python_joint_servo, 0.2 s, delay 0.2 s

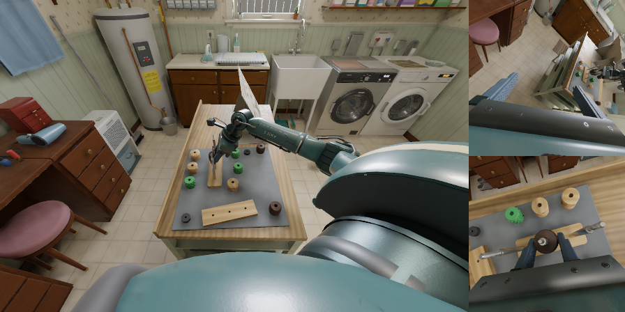R joints 42 45 -44 86 -106 68 -33, 553 -237 94, 29 43 -86, 83 -56 1, 42. L joints -15 55 58 123 -83 93 9, 355 413 347, 65 -41 -64, -23 -91 35, 110. Torso joints 481. Base. Head -32 44. Camera 99 -44 573, 61 -38 -70, -54 -84 0
right.servo_j([0.737, 0.789, -0.760, 1.493, -1.849, 1.186, -0.582])
right.gripper.move(0.042)
left.servo_j([-0.254, 0.963, 1.017, 2.153, -1.451, 1.616, 0.158])
left.gripper.move(0.110)
torso.move(0.481)
base.move(0.000, 0.000, 0.000)
head.move(-0.566, 0.771)

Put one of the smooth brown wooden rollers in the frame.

right.servo_j([0.683, 0.749, -0.785, 1.402, -1.868, 1.093, -0.655])
right.gripper.move(0.036)
head.move(-0.565, 0.771)
